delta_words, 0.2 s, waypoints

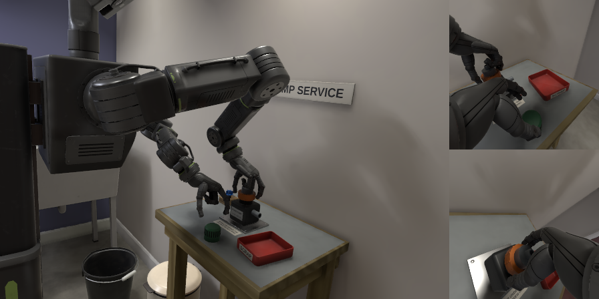R 97 320 872, 0 100 0, 94 0 -35, 63, tips 13 2 104, 20 77 105, 6 77 105, -8 34 55, -17 33 50. L 0 342 756, 21 86 -46, -90 0 -43, 62, tips 13 -2 104, 20 -76 106, 5 -77 105, -8 -34 56, -18 -33 50. Camera 421, 2 21 98, 100 -9 0

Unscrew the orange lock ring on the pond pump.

R right 1 up 1 near 1 cw 2 close 1t500500500i500501500m500500500r500500500l500500500 L right 1 near 1 open 1t500500501i500500500m500500500l500500500
